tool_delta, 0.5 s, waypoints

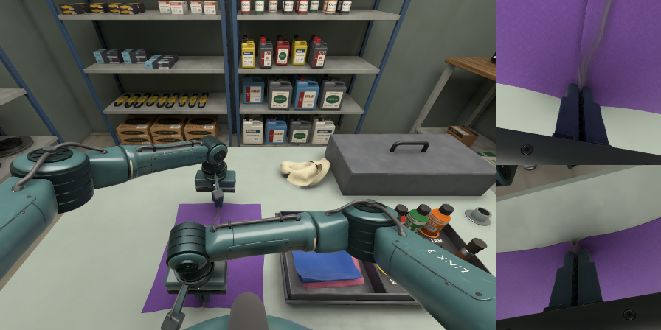R -97 525 175, -1 100 0, -100 -1 0, 2. L -92 525 439, -1 100 1, -100 -1 2, 3. Base. Head 0 40. Camera 546, 0 64 77, 100 0 0

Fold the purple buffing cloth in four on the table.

R503507437500499500501 L503512437500500498501 B500500500 E500500
